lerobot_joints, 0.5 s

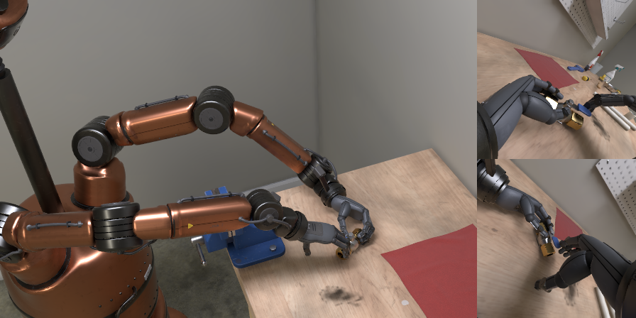R joints -11 72 33 52 -66 35 29, 668 151 41, 7 15 -99, 89 44 13, 72, tips 13 -2 104, 17 84 104, 3 80 105, -10 81 102. L joints 16 61 -12 66 -78 -52 131, 708 222 35, 31 -94 -16, -94 -33 9, 20, tips 13 -22 104, 18 -52 103, 3 -58 105, -11 -62 102. Torso joints 46. Camera 1067 -769 1181, -42 64 -65, 88 47 -10
{"right_j1.pos": -11.1, "right_j2.pos": 71.6, "right_j3.pos": 33.3, "right_j4.pos": 51.9, "right_j5.pos": -65.9, "right_j6.pos": 34.6, "right_j7.pos": 29.1, "right_grip.pos": 89, "right_thumb_x.pos": 12.6, "right_thumb_y.pos": -2.4, "right_thumb_z.pos": 104.1, "right_index_x.pos": 16.5, "right_index_y.pos": 84.2, "right_index_z.pos": 104.3, "right_middle_x.pos": 3.1, "right_middle_y.pos": 80.2, "right_middle_z.pos": 105.2, "right_ring_x.pos": -10.4, "right_ring_y.pos": 81.0, "right_ring_z.pos": 102.0, "left_j1.pos": 16.1, "left_j2.pos": 61.2, "left_j3.pos": -11.5, "left_j4.pos": 65.7, "left_j5.pos": -77.9, "left_j6.pos": -52.3, "left_j7.pos": 131.0, "left_grip.pos": 25, "left_thumb_x.pos": 13.1, "left_thumb_y.pos": -22.4, "left_thumb_z.pos": 103.9, "left_index_x.pos": 17.7, "left_index_y.pos": -52.2, "left_index_z.pos": 103.4, "left_middle_x.pos": 3.3, "left_middle_y.pos": -58.3, "left_middle_z.pos": 104.9, "left_ring_x.pos": -11.0, "left_ring_y.pos": -61.9, "left_ring_z.pos": 102.3, "t1.pos": 46.0}

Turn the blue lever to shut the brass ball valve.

{"right_j1.pos": -11.5, "right_j2.pos": 70.8, "right_j3.pos": 32.4, "right_j4.pos": 54.0, "right_j5.pos": -66.5, "right_j6.pos": 33.7, "right_j7.pos": 31.1, "right_grip.pos": 71, "right_thumb_x.pos": 12.6, "right_thumb_y.pos": -2.4, "right_thumb_z.pos": 104.1, "right_index_x.pos": 19.0, "right_index_y.pos": 75.7, "right_index_z.pos": 105.8, "right_middle_x.pos": 3.1, "right_middle_y.pos": 80.4, "right_middle_z.pos": 105.9, "right_ring_x.pos": -10.4, "right_ring_y.pos": 81.3, "right_ring_z.pos": 101.9, "left_j1.pos": 16.0, "left_j2.pos": 61.8, "left_j3.pos": -11.4, "left_j4.pos": 64.9, "left_j5.pos": -77.5, "left_j6.pos": -51.8, "left_j7.pos": 131.1, "left_grip.pos": 0, "left_thumb_x.pos": 16.4, "left_thumb_y.pos": -57.5, "left_thumb_z.pos": 88.6, "left_index_x.pos": 17.0, "left_index_y.pos": -38.6, "left_index_z.pos": 99.1, "left_middle_x.pos": 4.2, "left_middle_y.pos": -45.4, "left_middle_z.pos": 100.9, "left_ring_x.pos": -9.9, "left_ring_y.pos": -55.2, "left_ring_z.pos": 100.3, "t1.pos": 46.0}
